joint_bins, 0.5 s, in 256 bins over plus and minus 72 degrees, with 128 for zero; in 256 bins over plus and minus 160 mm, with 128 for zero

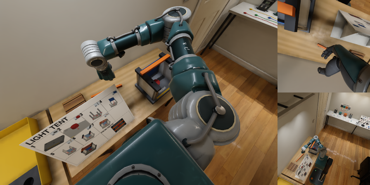R joints 92 42 -99 117 70 -86 -83, 516 -135 225, 76 -31 -57, -54 18 -82, 40, tips 15 19 125, 23 74 125, 6 74 125, -10 40 66, -22 39 60. Torso joints 739. Base. Head -37 62. Camera 104 -42 661, 37 -28 -89, -60 -80 0

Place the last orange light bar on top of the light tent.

115 115 128 98 154 136 103 109 128 128 128 128 128 128 128 128 128 128 128 128 128 128 128 128 128 128 128 128 128
